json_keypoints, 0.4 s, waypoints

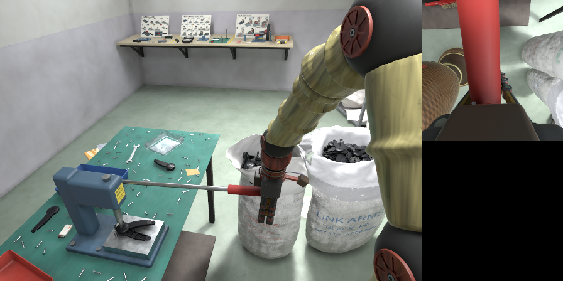R 318 -327 898, 6 -4 -100, 33 -94 5, 18. Base. Camera 124 233 1532, 48 -70 -53, -84 -55 -4
{"arm": {"points": [310.7, -323.0, 1017.8, 311.5, -309.7, 897.1, 324.0, -345.1, 899.1]}, "base": [0.0, 0.0, 0.000]}

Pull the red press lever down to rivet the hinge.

{"arm": {"points": [311.9, -324.7, 1012.9, 312.9, -311.8, 892.1, 325.3, -347.1, 894.3]}, "base": [0.1, -0.1, 0.000]}
